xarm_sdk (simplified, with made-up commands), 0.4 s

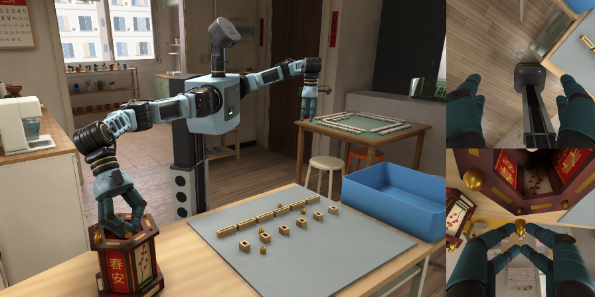R 171 -834 225, 53 -24 -82, 41 91 0, 12, tips 19 -15 130, 19 14 131, -19 7 128, -19 -7 128. L 430 129 291, 0 0 -100, 0 -100 0, 112, tips 19 66 131, 19 -66 131, -19 -66 131, -19 66 131. Base. Camera 606 -1351 620, -35 88 -32, 93 37 -1
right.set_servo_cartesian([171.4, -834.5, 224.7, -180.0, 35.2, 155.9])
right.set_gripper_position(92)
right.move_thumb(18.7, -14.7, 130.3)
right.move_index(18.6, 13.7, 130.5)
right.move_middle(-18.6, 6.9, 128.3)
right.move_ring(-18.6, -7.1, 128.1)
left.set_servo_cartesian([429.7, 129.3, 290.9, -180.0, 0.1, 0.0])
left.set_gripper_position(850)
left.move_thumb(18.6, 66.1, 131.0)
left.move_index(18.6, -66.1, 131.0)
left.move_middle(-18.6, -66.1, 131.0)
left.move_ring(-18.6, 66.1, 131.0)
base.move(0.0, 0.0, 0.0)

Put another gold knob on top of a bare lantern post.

right.set_servo_cartesian([168.9, -834.1, 216.6, -179.8, 35.1, 155.8])
right.set_gripper_position(0)
right.move_thumb(18.7, -9.4, 128.5)
right.move_index(18.6, 5.1, 127.5)
right.move_middle(-18.6, 5.6, 127.6)
right.move_ring(-18.6, -5.4, 127.5)
left.set_servo_cartesian([429.9, 129.4, 290.8, -180.0, 0.1, 0.1])
